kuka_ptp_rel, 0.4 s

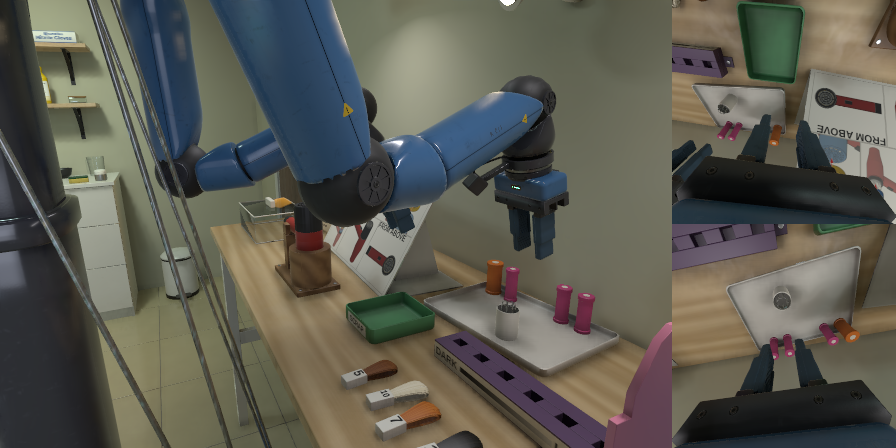R joints -12 16 93 -1 -95 12, 571 -111 162, 23 4 -97, -1 100 3, 32. L joints -21 -5 120 -1 -93 15, 443 78 173, 34 -12 -93, 12 99 -8, 37. Torso joints 785. Base. Camera 42 -571 377, 37 89 -26, 92 -39 -3

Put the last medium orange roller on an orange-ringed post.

R: PTP_REL {A1 4.37, A2 10.01, A3 -22.60, A4 1.16, A5 13.94, A6 -9.88}
L: PTP_REL {A1 0.06, A2 0.04, A3 -0.07, A4 0.04, A5 0.01, A6 -0.05}
